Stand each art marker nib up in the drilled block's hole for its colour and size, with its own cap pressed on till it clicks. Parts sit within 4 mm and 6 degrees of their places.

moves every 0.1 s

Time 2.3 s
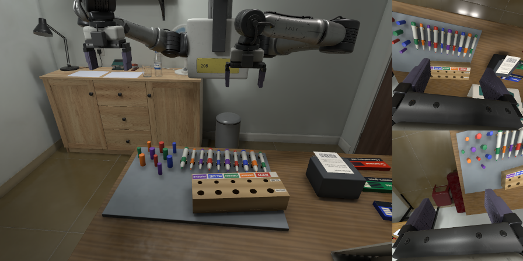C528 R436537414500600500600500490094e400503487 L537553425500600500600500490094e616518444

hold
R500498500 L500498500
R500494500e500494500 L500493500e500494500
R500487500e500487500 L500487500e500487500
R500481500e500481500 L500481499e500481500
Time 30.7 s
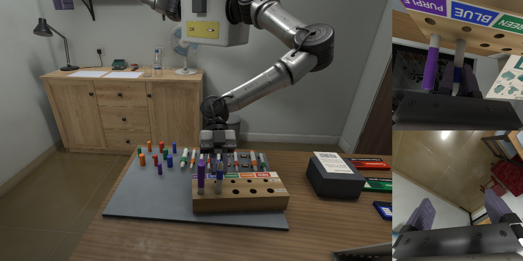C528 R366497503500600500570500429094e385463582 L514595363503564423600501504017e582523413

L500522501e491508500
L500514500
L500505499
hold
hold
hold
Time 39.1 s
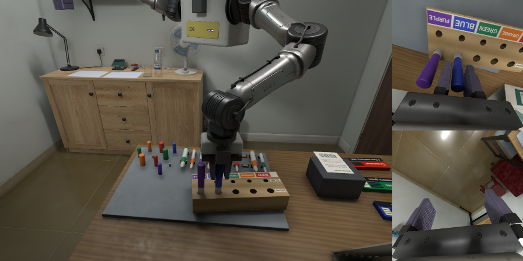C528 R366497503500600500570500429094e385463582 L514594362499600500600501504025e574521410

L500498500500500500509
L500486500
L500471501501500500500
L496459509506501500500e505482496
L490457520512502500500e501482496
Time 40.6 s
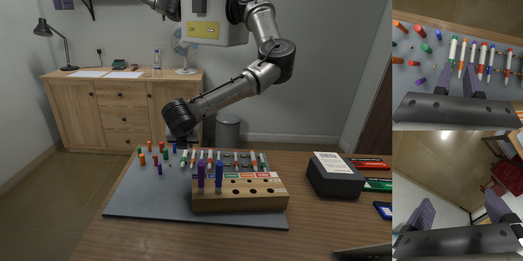C528 R366497503500600500570500429094e385463582 L489599409506576565600500491025e556532412

L491539520511502500500
L495530510505501500500
L498517502
L500506500500500500500
L500500499
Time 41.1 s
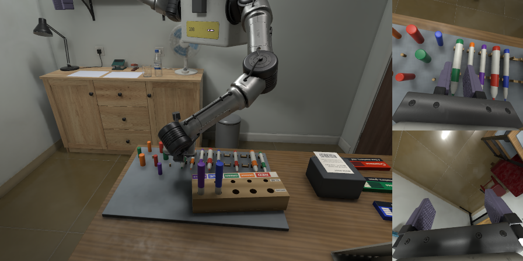C528 R366497503500600500570500429094e385463582 L487610413507570571599500490025e548541417

hold
hold
hold
L500507500
L500513500
L500514501
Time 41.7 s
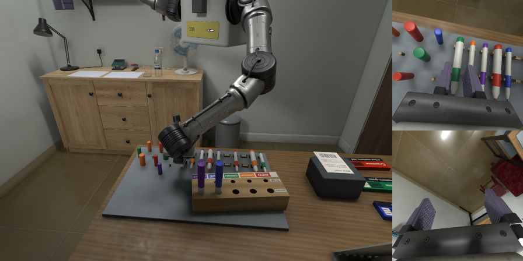C528 R366497503500600500570500429094e385463582 L487612413507570571600500490025e546542418

L500511500
L501507499
L500505500499500500489
L500503500
L500502500
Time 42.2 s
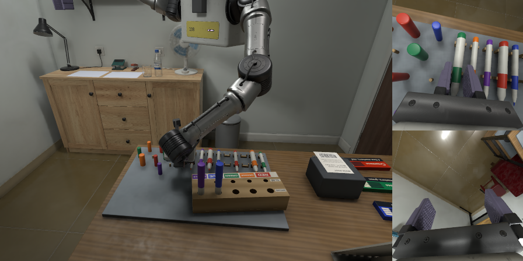C528 R366497503500600500570500429094e385463582 L487616413507571570600500490020e545544419

hold
hold
hold
L500498500
L502488498498500500500
L504477495495500500500e519482489
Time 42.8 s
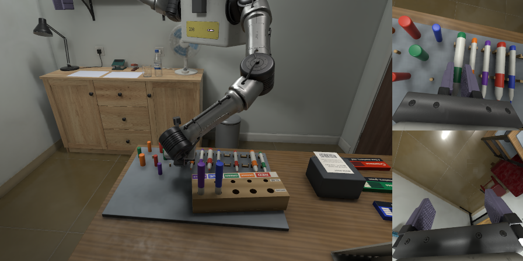C528 R366497504500600500570500429094e385463582 L488613413507573568599500490017e546543418

L508475488489499500500
L512479484483498500500
L515483482481498500500
L516485481481499501500
L515486480480499501500
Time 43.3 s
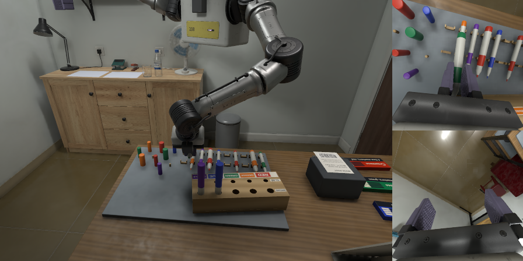C528 R366497503500600500570500429094e385463582 L495603404505591542600498493017e561531412

L515486480480499500500
L516486479480499500500
L516486479481499500500
L516486479481498501500
L516487479480498501500
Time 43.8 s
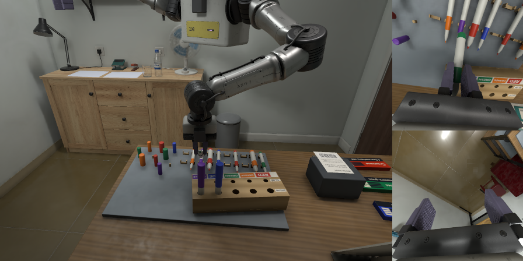C528 R366497503500600500570500429094e385463582 L503595392503600507600498497017e574522411

L517488479480499500500
L517487478480499500500
L517487478480499500500
L517487478480498500500e518489503
L517488478480498501500e516490503
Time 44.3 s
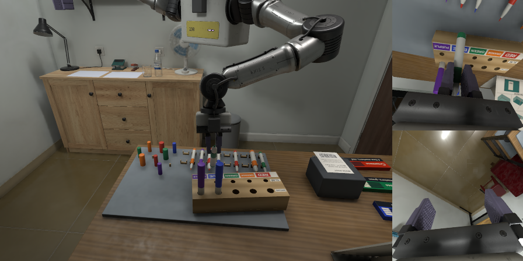C528 R366497503500600500570500429094e385463582 L512588381502595470600498500017e585516412

L517488477480499501500
L518489478480499500500
L519490478480498500500
L519493477480498500500
L519497477482499500500
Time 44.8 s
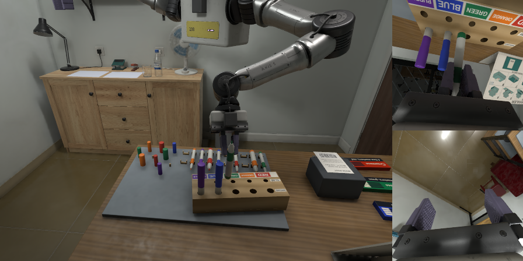C528 R366497503500600500570500429094e385463582 L522583368503578438600499503017e593514414

L515507483487500500500
L511515488492500500500
L505513494496500500500
hold
hold
hold
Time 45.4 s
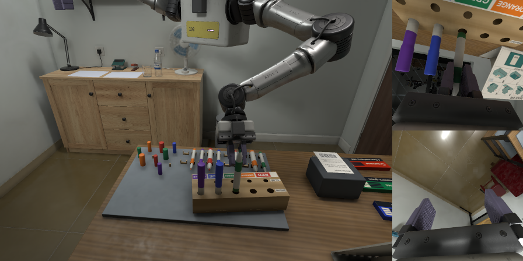C528 R366497503500600500570500429094e385463582 L526588364503571430600500503017e594516416

L500502500500499500500
L500505500499499500500
L500509501
L500514501
L500521500
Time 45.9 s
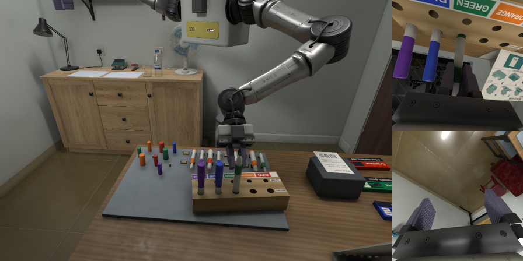C528 R366497503500600500570500429094e385463582 L526591364503570429600500504017e593518415

L500526500e489509498
L500522501
L499513500
L501506500
hold
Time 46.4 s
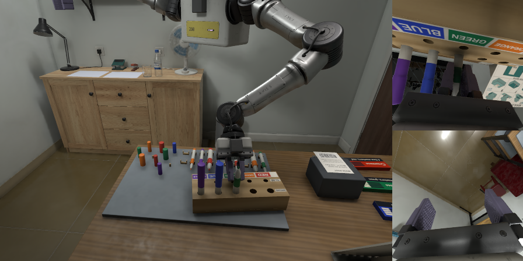C528 R366497503500600500570500429094e385463582 L526601364503570429600500504017e589522415

L500500500
hold
L500500500500500500510
hold
hold
hold
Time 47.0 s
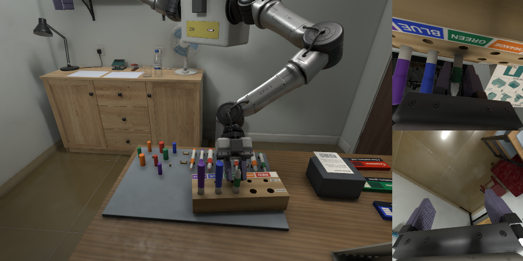C528 R366497503500600500570500429094e385463582 L526601364503570429600500504027e589522415

L499499502
L498494512
L495490523502500500500
L484492533508500500500
L471497538513500501500
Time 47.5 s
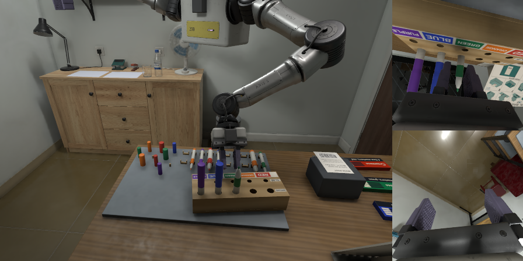C528 R366497503500600500570500429094e385463582 L521598375503576435600500504027e590521415

L462501540516500501500
L459503539517500501507e473508493
L459505537518500501500e469508493
L459506536518500501500e468509494
L458507536518500501500
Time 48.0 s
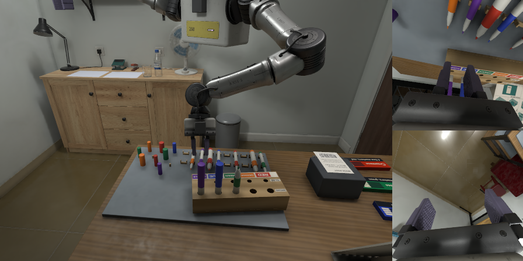C528 R366497503500600500570500429094e385463582 L500600396501592462600500504030e576525412

L457508537518500501500
L458508536518500501500
L458508536517500501500
L458510534517500501500e462515504
L460512533516500501500e463513505
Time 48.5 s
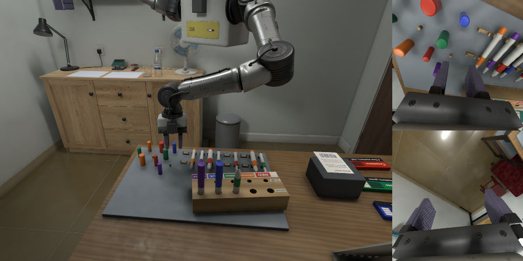C528 R366497503500600500570500429094e385463582 L477605415500600493600500504034e557533413

L470514524511500501500
L482515515
L493510507501500500500
hold
hold
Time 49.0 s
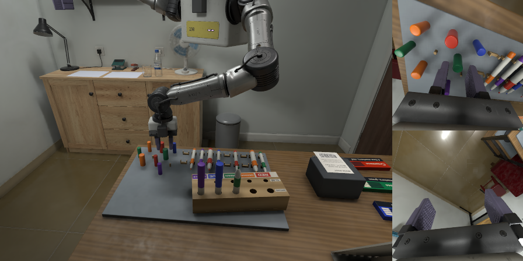C528 R366497503500600500570500429094e385463582 L470609421500600500600500504034e548538416

L500500499
L500502500
L500509500
L500517500
L500521500
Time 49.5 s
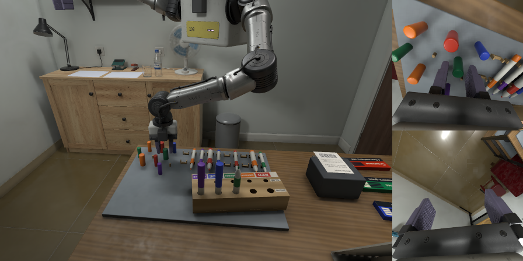C528 R366497503500600500570500429094e385463582 L470614421500600500600500504034e547540417

L500521500500501500478
L500514500
L500506500
L500502500
hold
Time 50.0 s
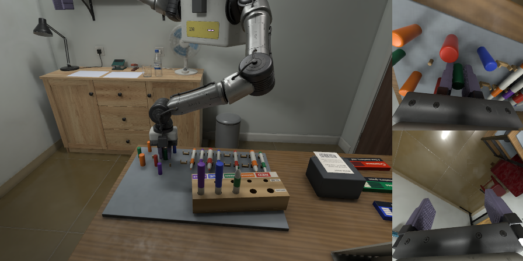C528 R366497503500600500570500429094e385463582 L470619421500600500600500503019e546543418

hold
L500499500
L502488498
L506476494500500500490
L517470482
L526470472e528477487
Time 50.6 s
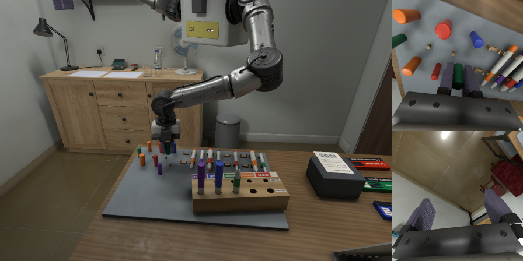C528 R366497503500600500570500429094e385463582 L475609416500600500600500503019e551538415

L533473466e532475488
L534475465
L534477465
L534478464
L534479464500499500500
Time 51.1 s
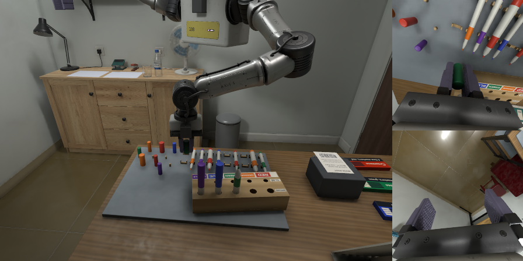C528 R366497503500600500570500429094e385463582 L493596397500600500600500503019e568527411

L535480464
L535481464
L535481463e521482500
L535482463
L536482463
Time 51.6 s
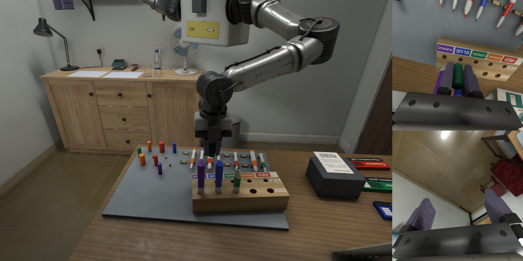C528 R366497503500600500570500429094e385463582 L512586377500600500600500504019e581518411

L536484463
L534487465
L527495472
L518503481
L508505492
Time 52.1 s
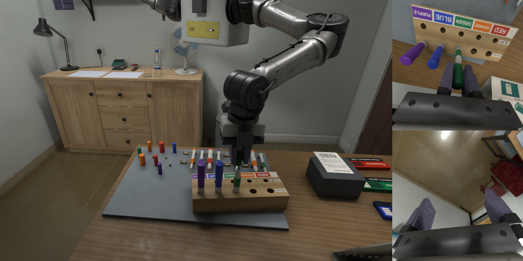C528 R366497503500600500570500429094e385463582 L526583362500600500600500504019e586515412

L502502498
hold
hold
L500503500
L500507500
L500513500
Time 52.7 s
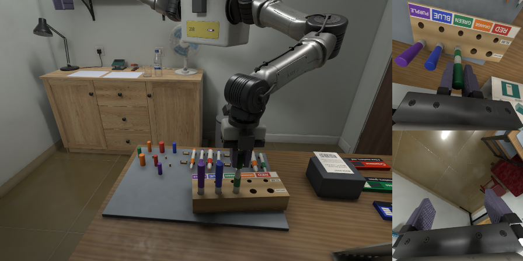C528 R366497503500600500570500429094e385463582 L526585362500600500600500504019e586515412

L500517500
L500518500
L500516501
L500515502
L500515504e498502500
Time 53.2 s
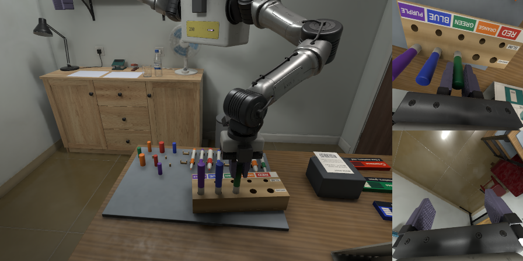C528 R366497503500600500570500429094e385463582 L526593362500600500600500504019e584519412

L501515505
L501518507
L501518508501501499500
hold
L501515507
hold
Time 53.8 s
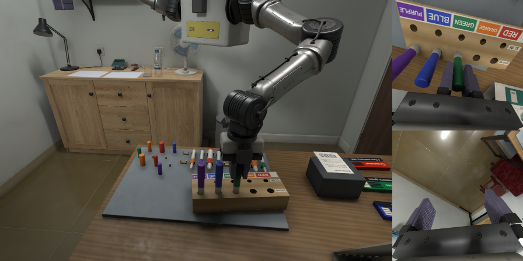C528 R366497503500600500570500429094e385463582 L526594362500600499600500504019e584518412

L501514506
L501507504
L500501501501501499510
L500500500501500500506
L500499500
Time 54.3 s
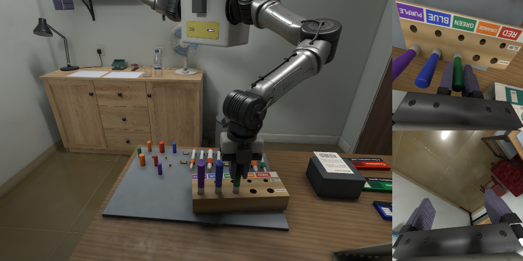C528 R366497503500600500570500429094e385463582 L526594362500600500600500504019e583519412

L500499500500500500500
hold
hold
L500498500500500500509
L500487499
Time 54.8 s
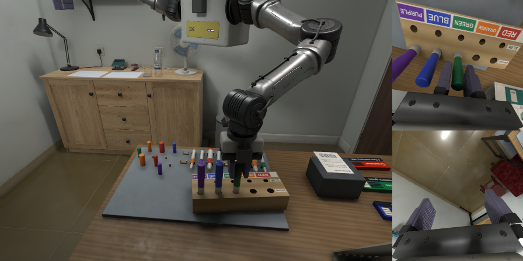C528 R366497503500600500570500429094e385463582 L526593362500600500600500504025e583518412

L501473501501500500500
L504461507505501500500
L509458516510502500500
L515469530514502500500
L522485542516503499491
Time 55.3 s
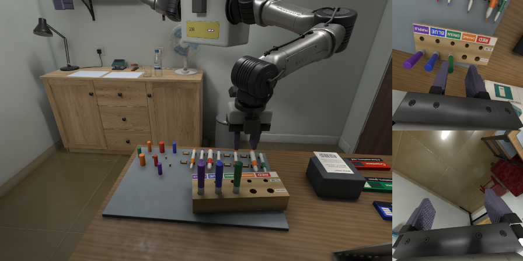C528 R366497503500600500570500429094e385463582 L531575371500599515600499501034e591511413

L525504548517503499500
L525517548517503500500
L523526544517503500500
L522532541517503500500
L520537538517503500500e503506503
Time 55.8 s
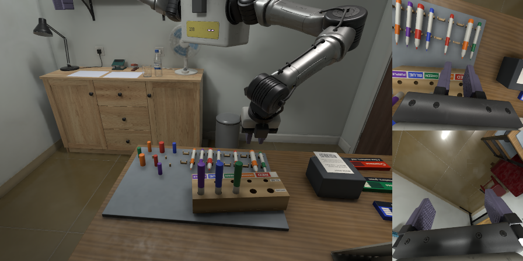C528 R366497503500600500570500429094e385463582 L543586394503590544600499495025e601511418

L518540534516503500500
L515542528516503499500
L512543524515503499500
L508538517510502500500
L504529508
